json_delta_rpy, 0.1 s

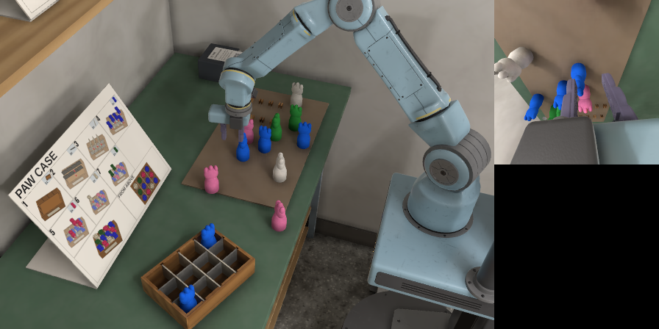R 596 -52 923, 0 0 -100, 99 17 0, 35. Base. Camera 202 998 1866, 24 -69 -68, -94 -34 1

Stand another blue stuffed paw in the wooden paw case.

{"arm": {"position": {"x": -1.1, "y": -5.9, "z": 0.8}}}
